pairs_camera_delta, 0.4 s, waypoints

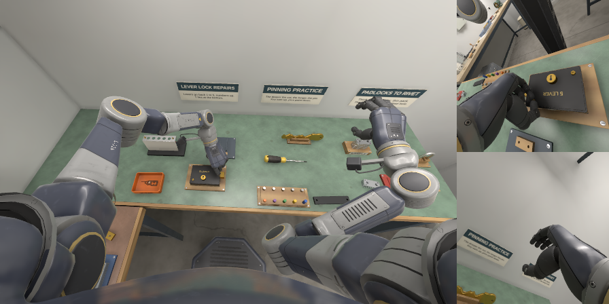R 382 -99 515, 9 -31 95, 7 -95 -31, 50, tips 15 14 124, 21 79 126, 4 79 125, -12 80 122, -28 82 109. L -58 76 785, 0 52 85, -47 -75 46, 0, tips 19 -36 106, 19 -55 108, 7 -45 63, -10 -43 57, -22 -41 51. Base. Head 3 58. Camera 740, 0 -53 -85

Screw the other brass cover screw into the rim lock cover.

R: position x=+0 y=+0 z=+0 thumb thumb_x=+0 thumb_y=+0 thumb_z=+0 index index_x=+0 index_y=+0 index_z=+0 middle middle_x=+0 middle_y=+0 middle_z=+0 ring ring_x=+0 ring_y=+0 ring_z=+0 little little_x=+0 little_y=+0 little_z=-1 | L: position x=+1 y=+2 z=+1 rotation rx=-0.1 ry=+27.5 rz=+44.4 thumb thumb_x=+0 thumb_y=-4 thumb_z=-2 index index_x=+1 index_y=+4 index_z=-2 middle middle_x=+0 middle_y=+0 middle_z=+0 ring ring_x=+0 ring_y=+0 ring_z=+0 little little_x=+0 little_y=+0 little_z=+0 | base forward=+0 left=+0 turn_left=+0.0
